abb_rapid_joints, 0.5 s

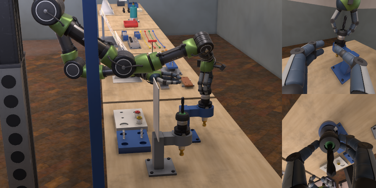R joints 8 46 65 33 -89 126, 748 -254 1030, -1 -1 -100, -61 -79 2, 43, tips 0 -30 145, 12 29 146, -12 31 147. L joints -18 10 88 80 -58 14, 650 -104 1030, 82 -57 -9, -58 -82 -2, 24, tips 0 21 145, 12 -20 146, -12 -20 147. Torso joints 667. Base. Camera 152 -1965 1640, 16 93 -33, 98 -18 -1
T_ROB_R: MoveAbsJ [7.9,45.8,64.5,33.2,-88.6,125.5], vmax, fine, tool0;
T_ROB_R: g_MoveTo 43.4;
T_ROB_R: Set_thumb [0.0,-30.3,144.7];
T_ROB_R: Set_index [11.5,29.3,146.2];
T_ROB_R: Set_middle [-11.5,31.1,146.5];
T_ROB_L: MoveAbsJ [-18.1,10.0,87.6,79.7,-58.2,14.2], vmax, fine, tool0;
T_ROB_L: g_MoveTo 23.6;
T_ROB_L: Set_thumb [0.0,20.9,145.2];
T_ROB_L: Set_index [11.5,-19.7,146.3];
T_ROB_L: Set_middle [-11.5,-19.8,146.6];
Set_torso [667.1];
Set_base [0.0,0.0,0.0];

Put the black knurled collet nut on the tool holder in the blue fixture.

T_ROB_R: MoveAbsJ [5.6,41.0,73.4,18.5,-78.5,153.2], vmax, fine, tool0;
T_ROB_R: g_MoveTo 46.3;
T_ROB_R: Set_thumb [0.0,-32.4,145.2];
T_ROB_R: Set_index [11.5,31.4,146.4];
T_ROB_R: Set_middle [-11.5,33.0,146.8];
T_ROB_L: MoveAbsJ [-18.1,10.0,87.4,79.8,-58.2,14.1], vmax, fine, tool0;
T_ROB_L: g_MoveTo 23.7;
T_ROB_L: Set_thumb [0.0,21.4,145.1];
T_ROB_L: Set_index [11.5,-19.8,146.3];
T_ROB_L: Set_middle [-11.5,-20.2,146.5];
Set_base [-0.1,-0.1,0.0];
